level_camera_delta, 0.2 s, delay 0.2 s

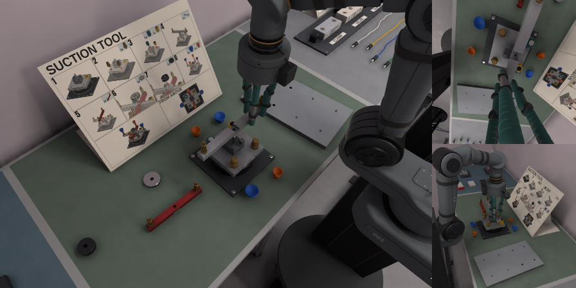R 96 533 469, 1 100 0, -97 1 -26, 30. Camera 675, 0 82 58, 100 0 0

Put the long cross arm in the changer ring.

R502506501500500502470
